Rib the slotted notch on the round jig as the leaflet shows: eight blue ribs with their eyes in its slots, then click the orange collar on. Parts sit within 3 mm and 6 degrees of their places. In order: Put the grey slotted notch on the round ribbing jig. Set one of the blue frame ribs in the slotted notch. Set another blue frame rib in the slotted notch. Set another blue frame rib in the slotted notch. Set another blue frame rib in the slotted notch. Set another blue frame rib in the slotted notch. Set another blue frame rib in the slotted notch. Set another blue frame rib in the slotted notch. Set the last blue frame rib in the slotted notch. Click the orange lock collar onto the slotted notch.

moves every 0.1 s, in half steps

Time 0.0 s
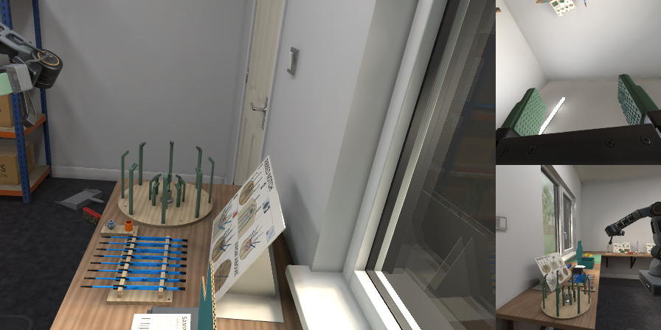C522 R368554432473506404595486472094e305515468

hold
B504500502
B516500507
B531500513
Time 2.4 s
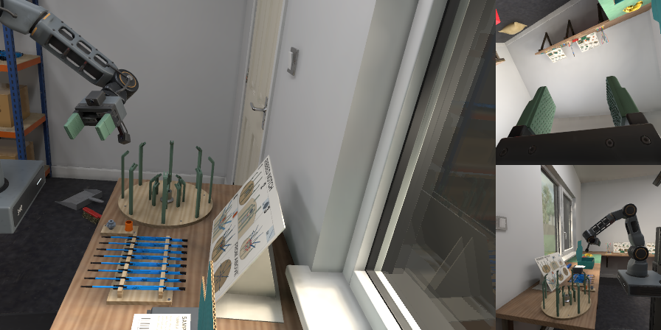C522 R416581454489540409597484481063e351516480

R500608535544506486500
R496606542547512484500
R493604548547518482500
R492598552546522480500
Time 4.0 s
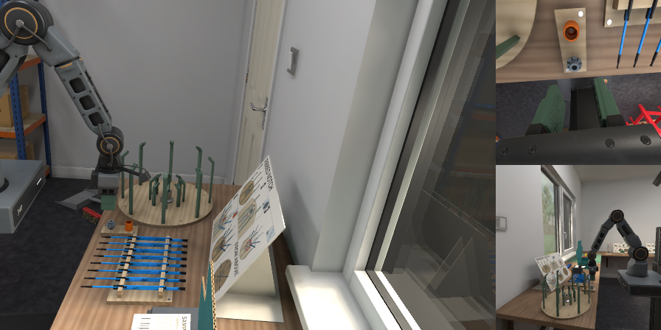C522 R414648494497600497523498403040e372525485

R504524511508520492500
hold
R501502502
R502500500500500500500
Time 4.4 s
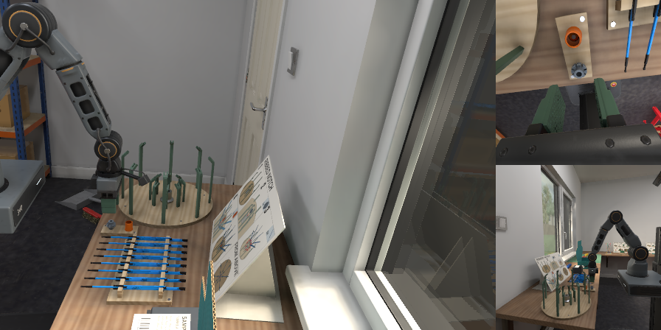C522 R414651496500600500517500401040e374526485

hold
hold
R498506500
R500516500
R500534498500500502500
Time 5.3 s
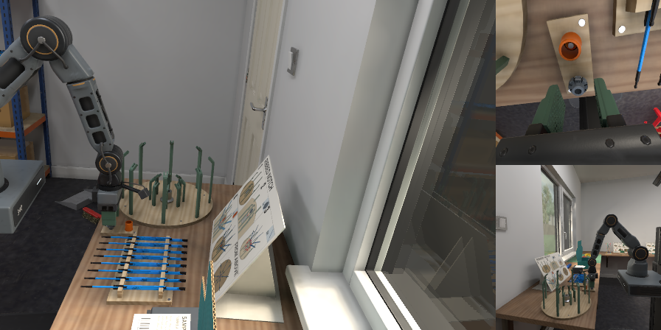C522 R414661495499600500517500401040e383533487

R500512500
hold
hold
R500500500
hold
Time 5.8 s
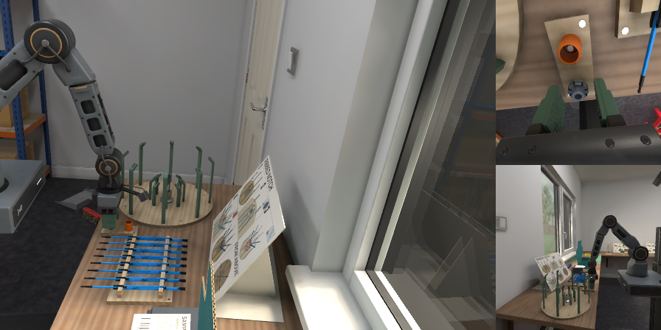C522 R414663495499600500517500401040e384534487

R500500500500500502460
hold
hold
hold
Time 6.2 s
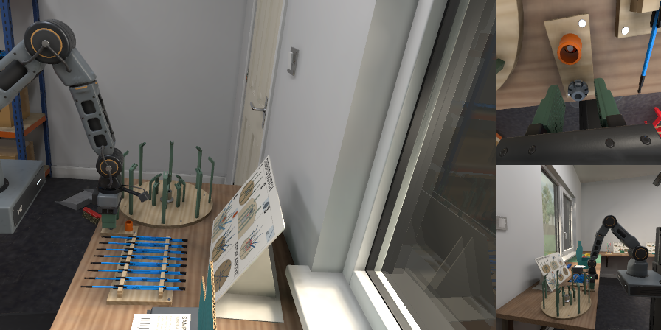C522 R414663495498600499517500401036e384534487

hold
hold
hold
hold
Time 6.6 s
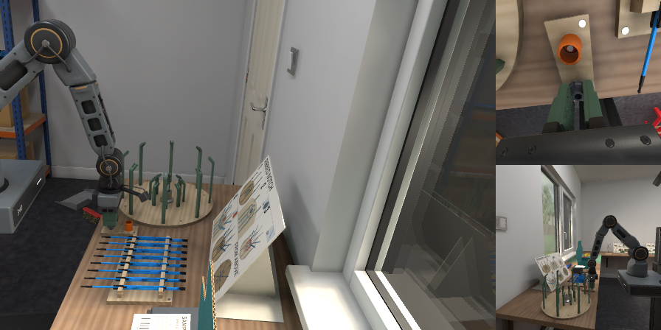C522 R414663495498600499517500401015e384534487

hold
R500496500
R500490500
R502476500
R506460501
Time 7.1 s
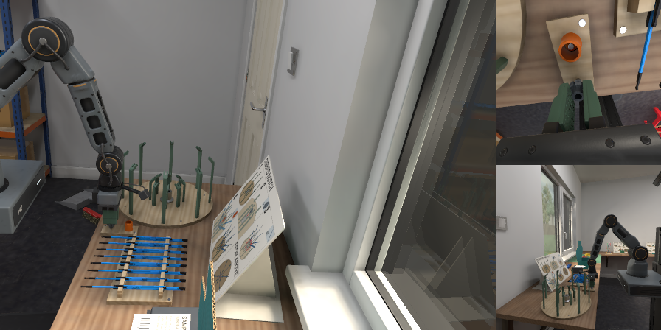C522 R414661495498600499517500401015e382533487

R511440505500504500500
R521426509500506500500
R533418516500506500500
R542416522500506500500
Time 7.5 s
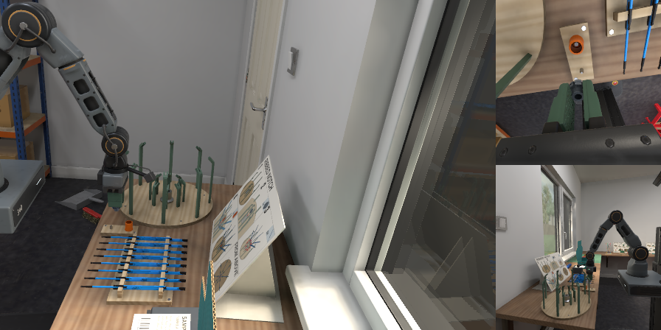C522 R419645497499600500513500401015e372525485

R546418531500508500500
R548422540500508500500
R552432551502508500500
R551444561502508500500
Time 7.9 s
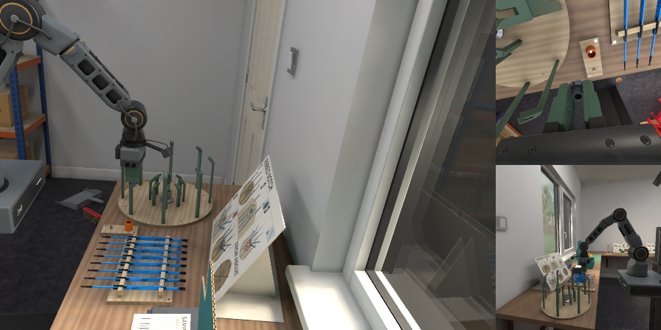C522 R429628506499600500507500400015e368523486

R549462573500508500500
R547478581500508500500
R541500588500508500500
R534518590500508500500
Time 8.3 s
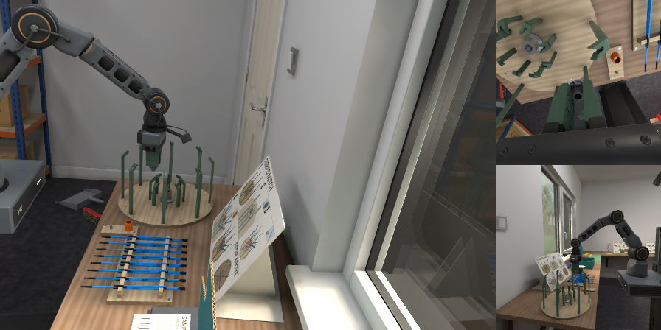C522 R440623523498600499501499400015e374529494

R527534588502508499500
R521548585502508499500
R515560575500506498500
R509568566500506500500
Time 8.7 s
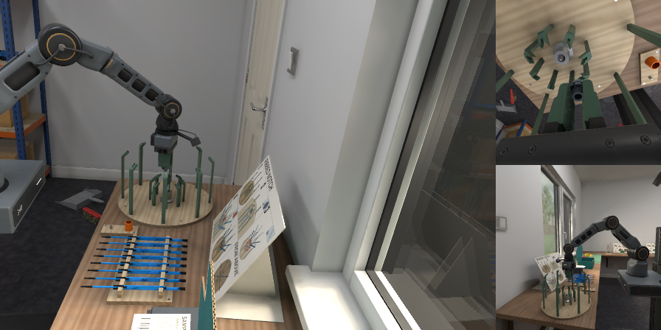C522 R444631540499600499496499400015e382539504

R504568546502506500500
R502560527
R499542512
R499524504
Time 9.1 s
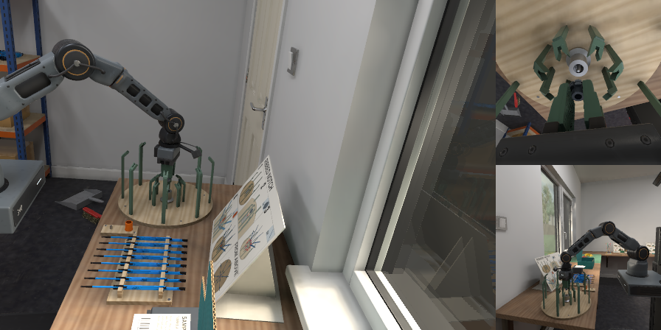C522 R445644549498600500493499400015e386548510

hold
R500502498
hold
hold
R500504498
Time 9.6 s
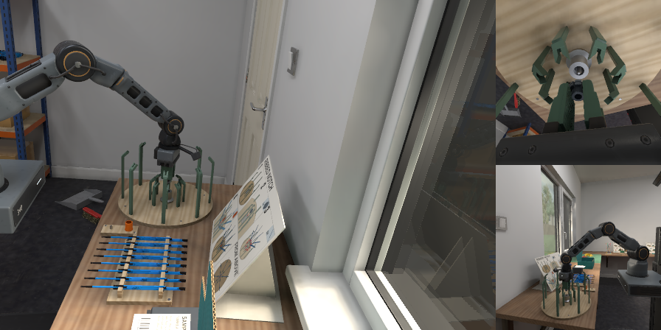C522 R445646549499600500493500400015e387548510

R500510498
R500520498
R500524500500502500500
R500524500
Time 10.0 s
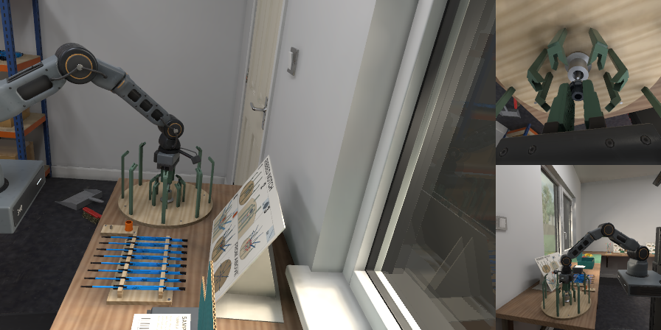C522 R445649548498600500492500400015e388550511

R500520500
R500518500
R500518500
R500516500
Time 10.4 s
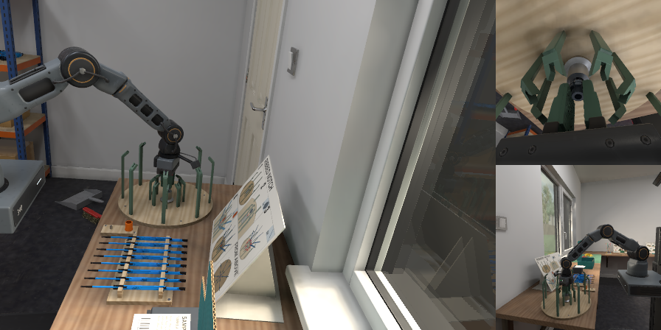C522 R445654548498600500492500400015e389553511

R500516500
R500510500
R500506500
hold
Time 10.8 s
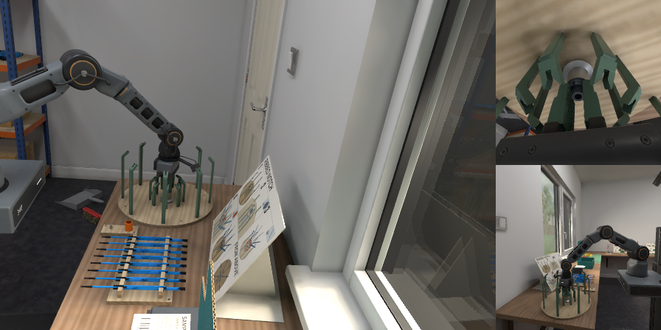C522 R445657548499600500492500400015e390554512

hold
R500502500500500502510
R500502500500500502508
hold
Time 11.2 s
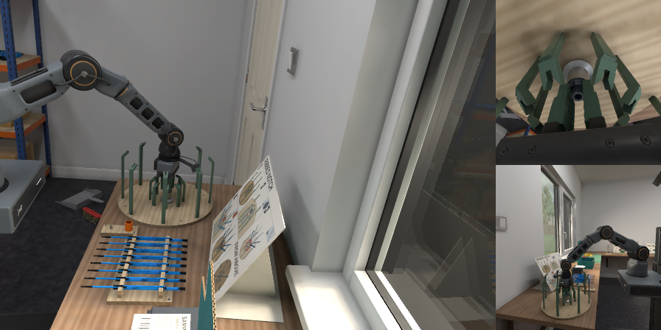C522 R445656548498600499492499400015e390554512

hold
hold
hold
R500498500
R500494500
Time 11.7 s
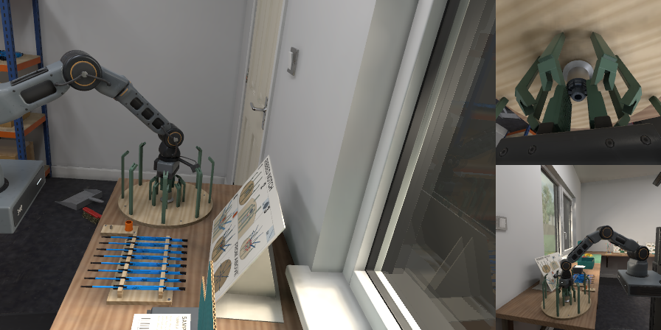C522 R445657549498600499492499400023e390554512

R500484498
R500470498
R497454493500498500500
R491444486
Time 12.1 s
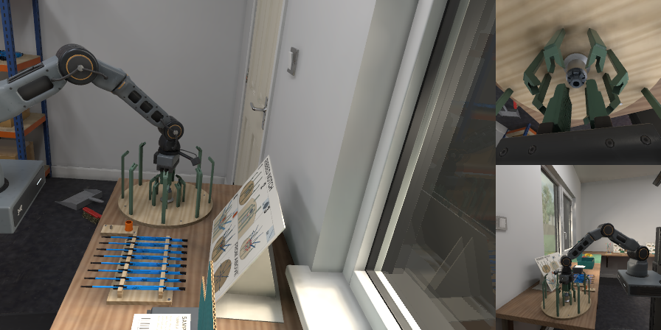C522 R445649547498600500492499400023e388550511

R487440468500496500500
R482440444500494500500
R477448423500492500500
R476458408500492500500
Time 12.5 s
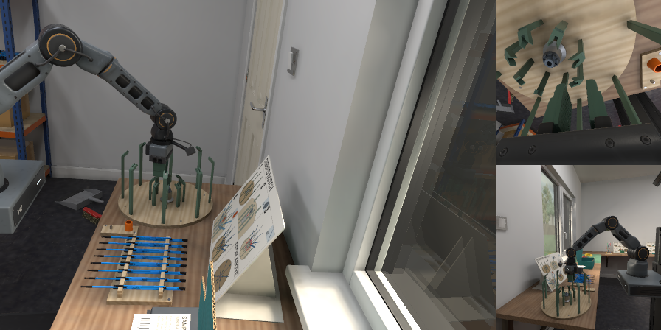C522 R441638537498600500497500400023e382538503

R480472401500494500500
R487486396498494500500
R494502394498492500500
R500514393500492502500
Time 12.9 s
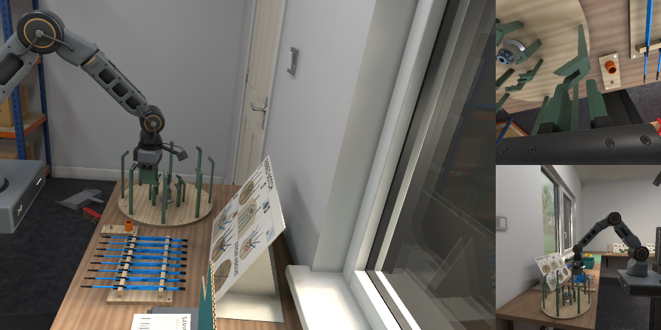C522 R438635511499600500503500400023e377530491

R510528397500492502500
R518542404498492500500
R524554413498494500500
R529566420498494500500
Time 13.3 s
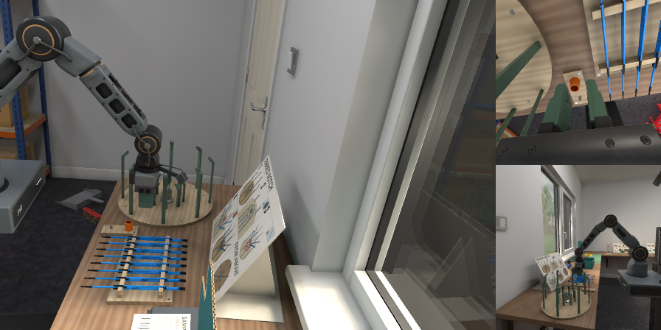C522 R441643493498600500508500400023e383533483

R530570433498492500500
R528566451500494500500
R522552468500496500500
R512532482499496498500
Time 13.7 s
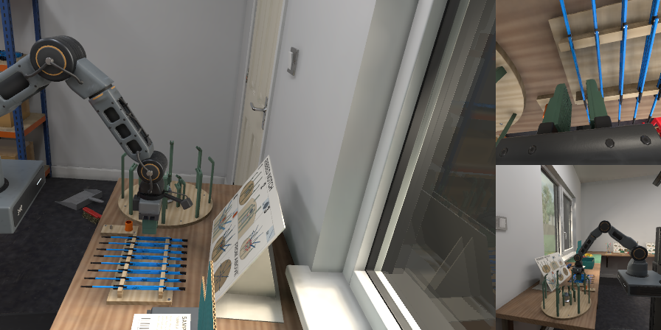C522 R447657481498600500513500401023e392542478

R506514493
hold
hold
R500500500
hold
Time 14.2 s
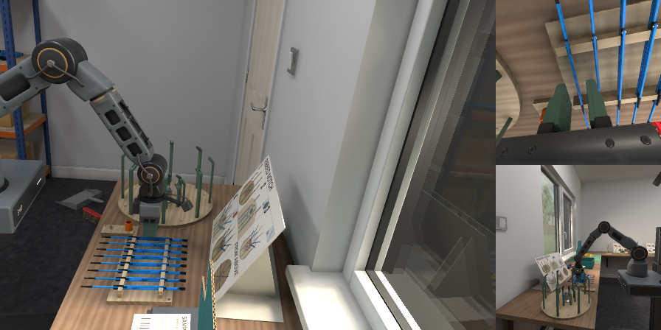C522 R447658481499600499513500401023e393543478

R500504502500500500497
R500512502
R500522502502500500500
R500530502
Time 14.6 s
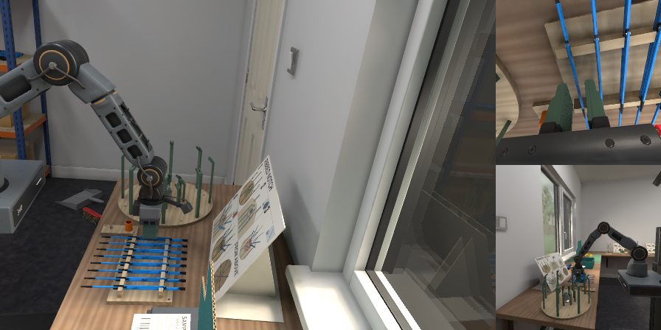C522 R447661481499600500513500401020e395545478

R500530500
R500524500
R500514500
R500506500
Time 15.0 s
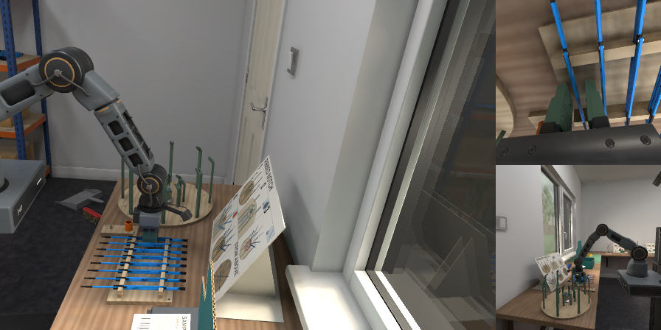C522 R447666481499600500513501401020e397548478

hold
hold
R500500500500500500480
hold
hold
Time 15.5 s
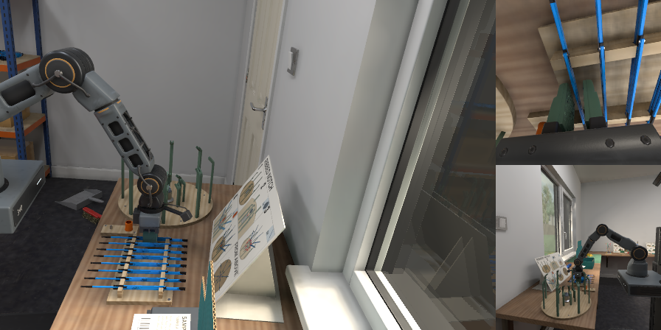C522 R447666481499600500513501401015e397548478

hold
hold
hold
hold
R500496500
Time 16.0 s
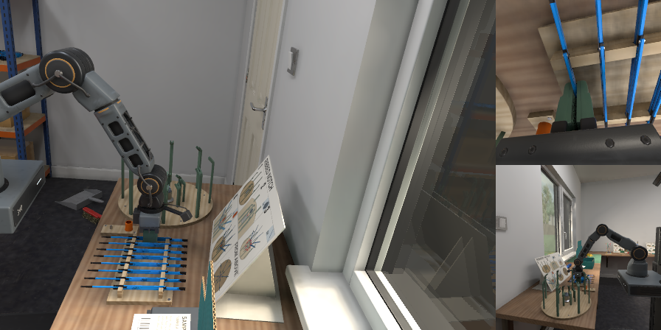C522 R447666481499600500513501401002e397548478

R500488500
R501468504
R504448509501500496500
R510428521500500492500
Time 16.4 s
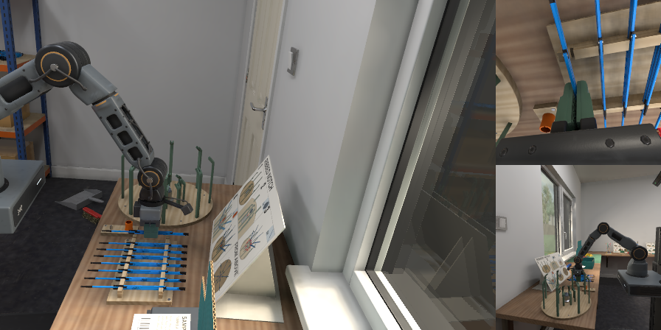C522 R448660482500600501513501401002e394544478

R514412530500500490500
R518404539502500490500
R520404546503500488500
R524408555501500486500
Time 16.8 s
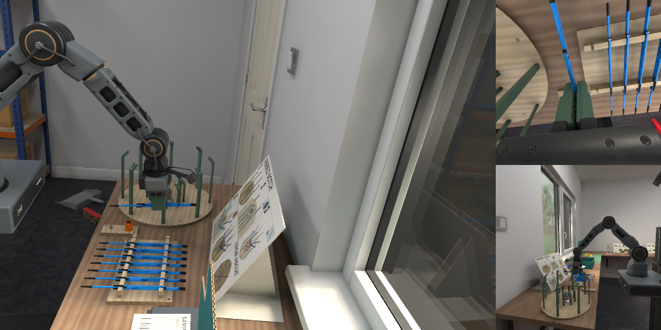C522 R452640490508600501513500401002e384534481

R525412561502500484500
R528420566504500482500
R530426573505500481500
R532436581503500478500
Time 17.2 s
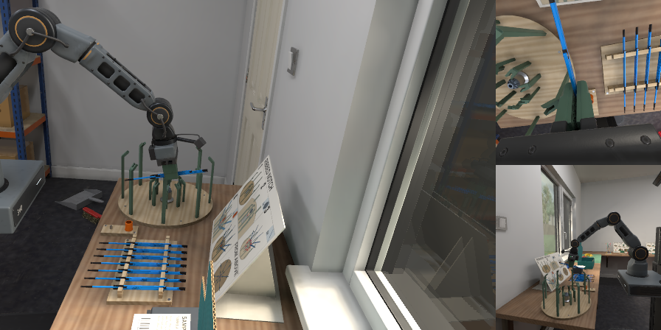C522 R457624503520598503513500401002e377528486

R533448588504500476500
R535462595504500472500
R535480598505500470500
R534500602505500470500
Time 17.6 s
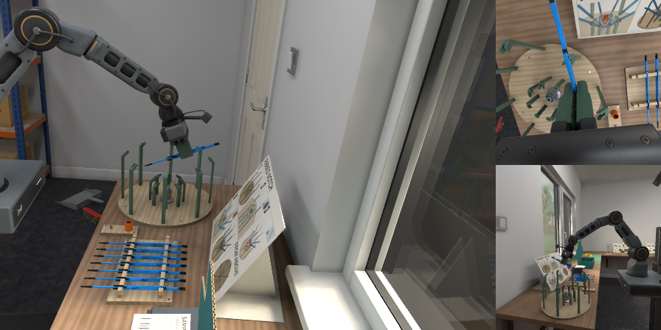C522 R464613523538592505513500401002e375529493

R533518598505500470500
R532538594503500468500
R528554584503500468500
R520560564504498472500
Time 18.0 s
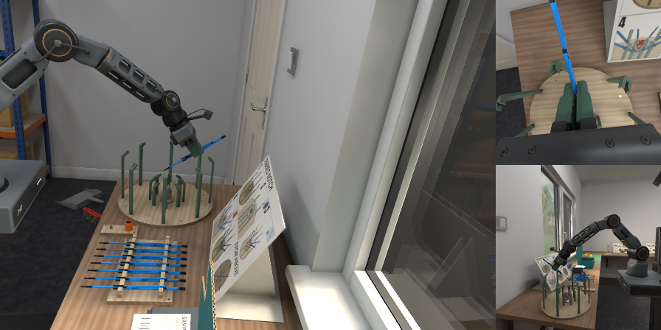C522 R472620546560579507512499401002e380537504

R514556546505498479500
R507540524503498486500
R502524509501500494500
R500512502500500498500
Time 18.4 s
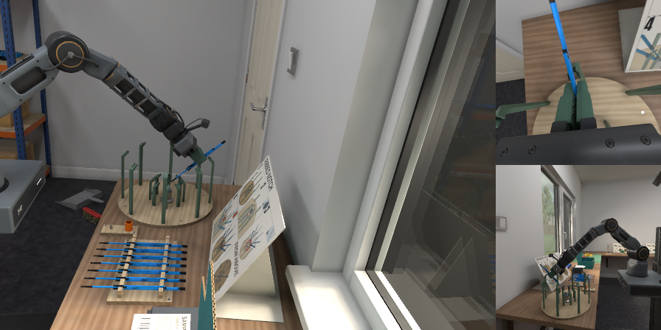C522 R474629552569572509514500401002e383543509

hold
hold
hold
hold
R500504498
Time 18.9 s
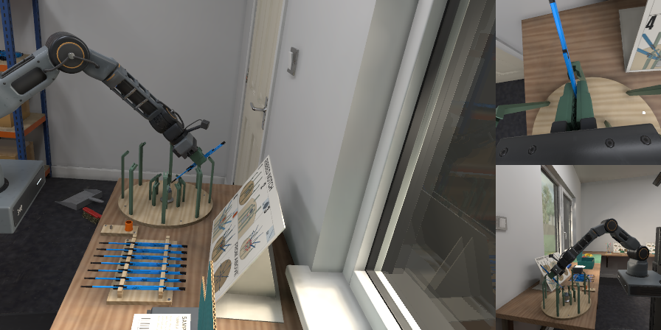C522 R474630553569572509514500401002e383543509

R500508498
R502514499
R504518499
R504520499
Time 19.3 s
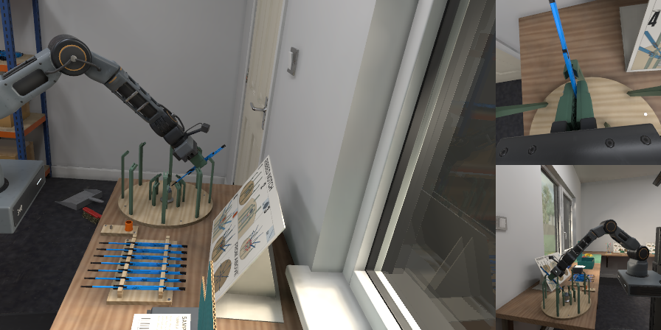C522 R475633552569572509514500401002e384545510

R504518501
R502516500
R498512500
R496508499
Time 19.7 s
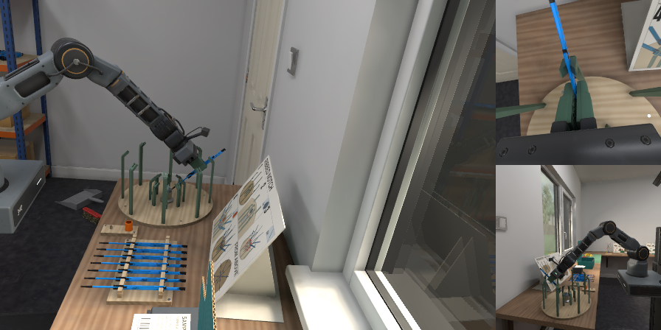C522 R475636552569572509514500401002e385547510

R494506499
R492506498
R494506499
hold
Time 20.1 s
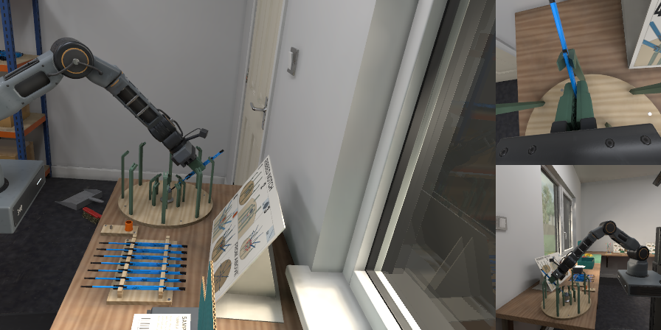C522 R474637552569572509514500401002e385547511

hold
hold
R500500500500500500518
hold
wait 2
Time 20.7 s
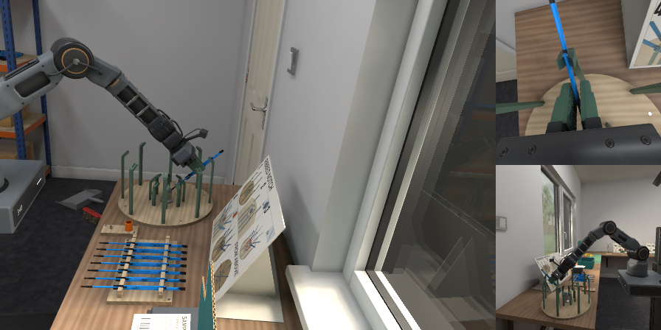C522 R474637552569572509513500401014e385547511

hold
hold
R498498500
R496496499
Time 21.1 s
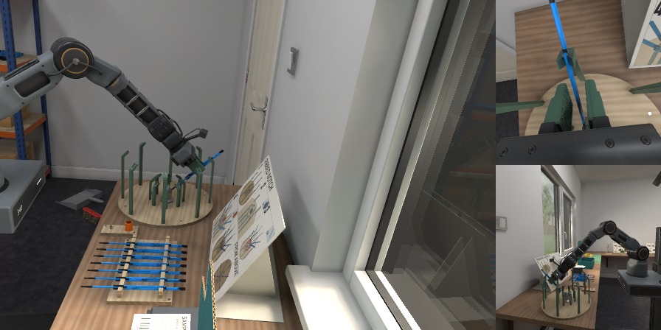C522 R473637552569572509513500401020e385547511

R489486495
R479476491500500502500
R474462478499500506500
R473450457497500512500
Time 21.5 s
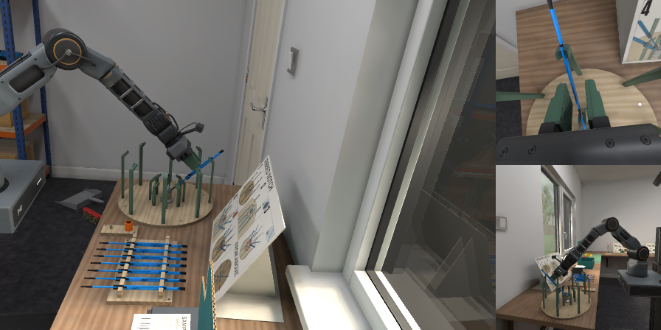C522 R469630549567574509514500401020e382541508

R476446435498500516500
R482448418497502520500
R485456406497502522500
R485466398497500522500
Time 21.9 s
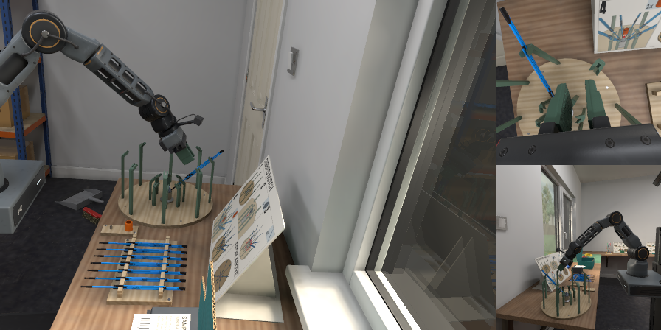C522 R465621533557582507513500401020e375531497

R484480394496500524500
R484494394496500524500
R482510393496500526500
R479524395496500526500
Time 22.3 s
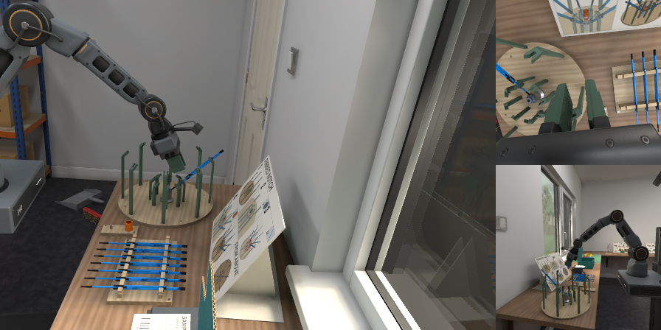C522 R460620508540592505513500401020e373526487

R478540400496500526500
R477554406496500526500
R476566416496500524500
R474574426496500524500
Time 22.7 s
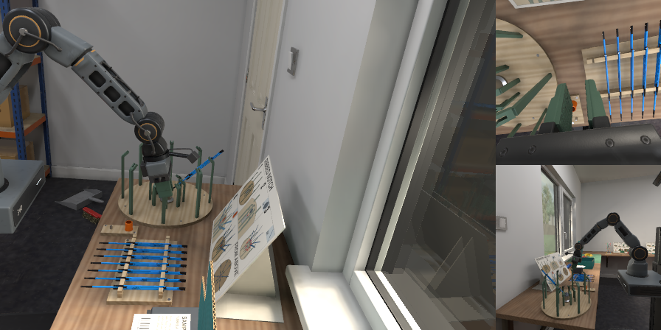C522 R456630490524597504513501401020e378529480

R474582434495500523500
R476588443495500523500
R478588454497500522500
R482580465497500520500
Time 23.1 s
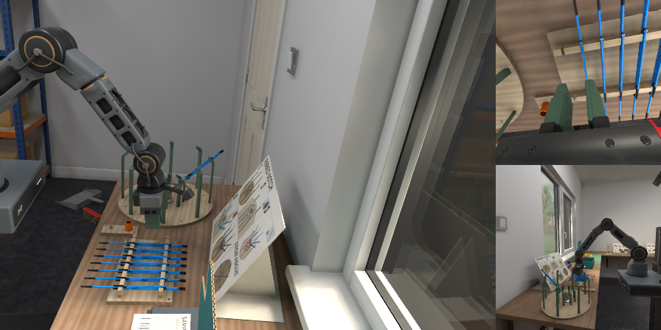C522 R450651477505600501514501401020e388537475

R487560476496500516500
R493536488498500510500
R497514495
R498504500
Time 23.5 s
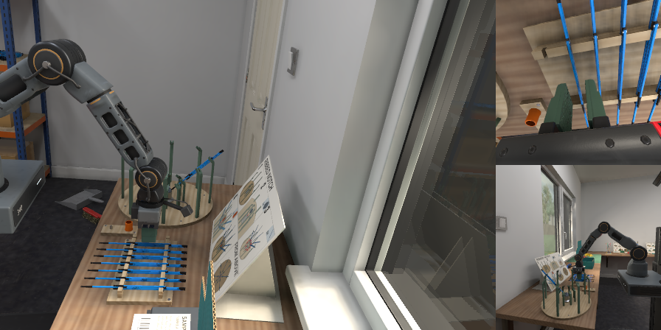C522 R448658474498600500514500401020e394544474

hold
hold
hold
R502508500
R502520500
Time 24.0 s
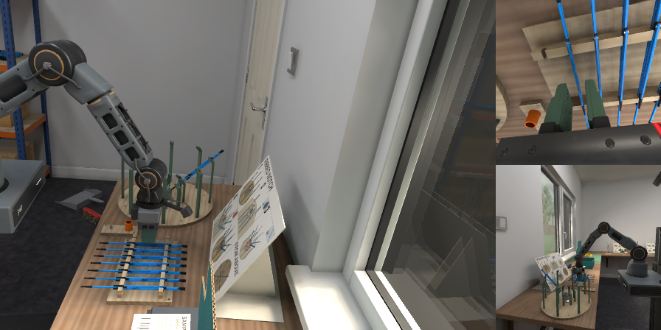C522 R448659474499600500514500401020e394544474

R500530500
R500530500
R500526500
R500520500
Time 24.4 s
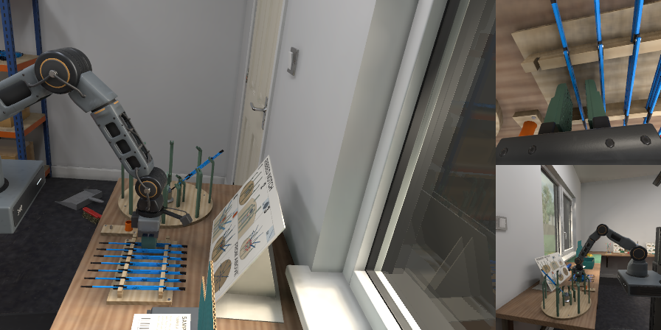C522 R448666474498600500514500401020e397548474

R500510500
hold
hold
R500500500500500500479
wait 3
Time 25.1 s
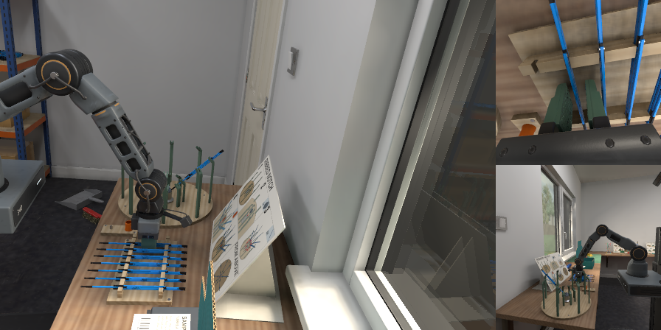C522 R448666474498600500514500401020e398549474

hold
hold
hold
hold
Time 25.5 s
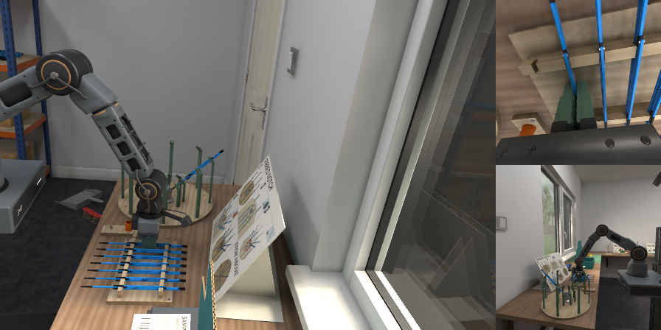C522 R448666474498600500514500401003e398549474

hold
R500496500
R500488500
R501470504500498498500
R504452511501494496500
